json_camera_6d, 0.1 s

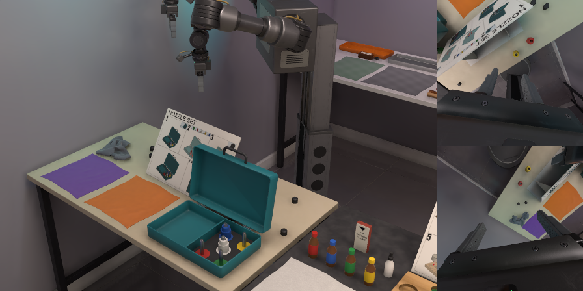R -199 -498 2379, 2 88 47, 14 46 -88, 110. L -73 -247 2296, 2 88 47, -3 -47 88, 50. Base. Camera 1230, -2 -88 -47
{"right": {"position": [-0.199, -0.498, 2.379], "rotation": [0.990, -0.080, 0.114, 0.138, 0.462, -0.876], "gripper": 0.110}, "left": {"position": [-0.073, -0.247, 2.296], "rotation": [-1.000, 0.027, -0.014, -0.025, -0.469, 0.883], "gripper": 0.050}, "base": [0.000, 0.000, 0.000]}

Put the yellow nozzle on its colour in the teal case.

{"right": {"position": [-0.199, -0.497, 2.377], "rotation": [0.990, -0.080, 0.114, 0.138, 0.465, -0.875], "gripper": 0.110}, "left": {"position": [-0.074, -0.246, 2.294], "rotation": [-1.000, 0.028, -0.014, -0.025, -0.471, 0.882], "gripper": 0.050}, "base": [-0.030, 0.001, -0.073]}
